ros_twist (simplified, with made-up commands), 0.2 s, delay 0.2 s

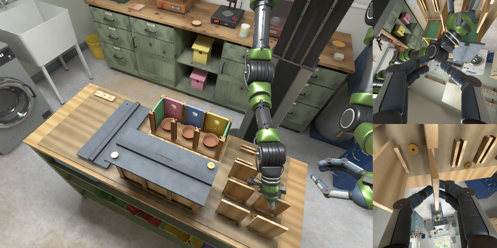R 636 212 149, -18 40 -90, -97 -21 10, 3, tips 0 -11 145, 12 9 146, -12 9 146. L 635 236 423, -30 -76 -58, 95 -18 -25, 21, tips 0 20 146, 12 -18 146, -12 -19 146. Base. Camera 1060 54 936, -53 -33 -78, -56 82 4

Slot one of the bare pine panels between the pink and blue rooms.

right_twist: {linear: {x: -0.030, y: -0.047, z: 0.189}, angular: {x: 0.03, y: -0.02, z: -0.28}}
right_gripper: {position: 0.000}
right_thumb: {thumb_x: 0.000, thumb_y: 0.000, thumb_z: 0.000}
right_index: {index_x: 0.000, index_y: 0.000, index_z: 0.000}
right_middle: {middle_x: 0.000, middle_y: 0.000, middle_z: 0.000}
left_twist: {linear: {x: 0.000, y: 0.000, z: 0.000}, angular: {x: 0.00, y: 0.00, z: 0.00}}
left_gripper: {position: 0.021}
left_thumb: {thumb_x: 0.000, thumb_y: 0.000, thumb_z: 0.000}
left_index: {index_x: 0.000, index_y: 0.000, index_z: 0.000}
left_middle: {middle_x: 0.000, middle_y: 0.000, middle_z: 0.000}
cmd_vel: {linear: {x: 0.000, y: 0.000}, angular: {z: 0.00}}
